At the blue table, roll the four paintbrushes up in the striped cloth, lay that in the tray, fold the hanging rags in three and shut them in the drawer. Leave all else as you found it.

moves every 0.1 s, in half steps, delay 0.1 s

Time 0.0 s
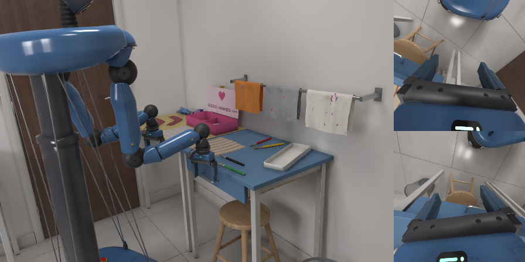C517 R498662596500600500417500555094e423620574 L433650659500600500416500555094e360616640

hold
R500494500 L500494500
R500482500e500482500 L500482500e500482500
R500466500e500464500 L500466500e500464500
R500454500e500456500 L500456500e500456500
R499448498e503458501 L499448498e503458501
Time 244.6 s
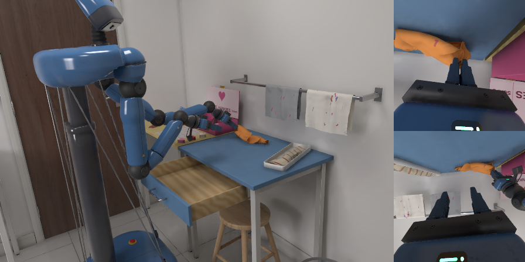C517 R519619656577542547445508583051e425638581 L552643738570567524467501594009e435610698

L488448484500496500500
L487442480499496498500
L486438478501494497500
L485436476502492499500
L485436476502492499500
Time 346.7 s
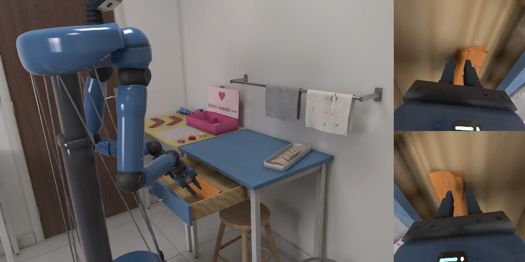C517 R486678597542587525425549455030e433616509 L463678636542587526575451545025e359616629

R489478493 L489478493498500504500
R489476493498500504503 L491476494498500504503
R490470495 L491470494
R492466495498500501500 L492464495498500501500
R492462495498500501500 L492462495498500501500
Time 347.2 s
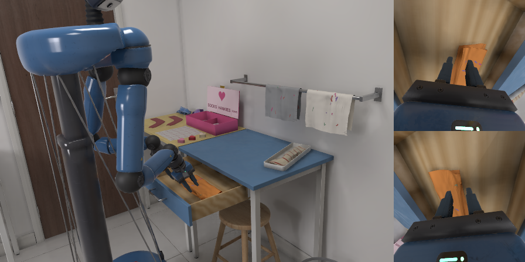C517 R483671595539589523424545454033e432616507 L460671634539589524576455546033e357616630

R493458497499500503503 L493460497499500503503
R496456498 L494456499
R496456498 L496456498
R497472499 L499472498
R500492500
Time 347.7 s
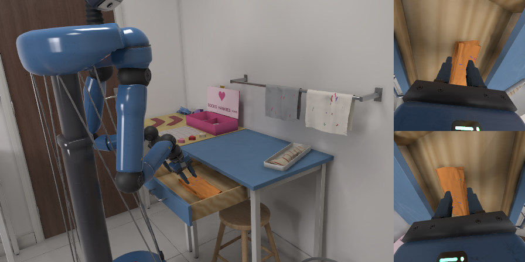C517 R482660595538590523423544454036e432616506 L458660633538590523577456546036e357616630

hold
hold
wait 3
L502500499
hold
hold
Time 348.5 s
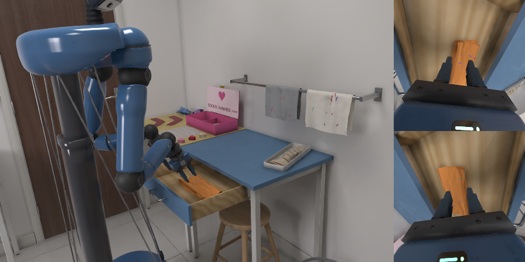C517 R482659595538590523423544454036e432616507 L458660633538590523577456546036e358616630

hold
R521522518 L529522505
R541544535 L556544510498500501500
R548550538 L561550511
R546546535 L557546511
R537542529 L549542509
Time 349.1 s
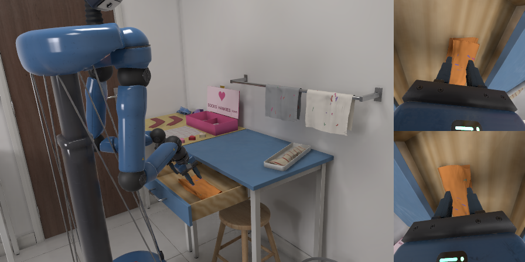C517 R489667601538590523423544454036e434618515 L468667635537590522577457547036e366618628

R529538524500500500500 L540536508
R524532520 L532532506
R520530516 L523530507
R514528510 L516528506
R510526505 L511526507
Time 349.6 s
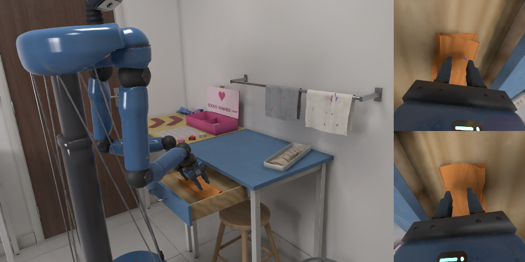C517 R497679608537590522423544453036e437620525 L479679638537590522577457547036e378620626

R509520504 L508520505
R508514505 L508514505
R510506505 L511506507
R515502509 L515502509
R519500512 L519500512
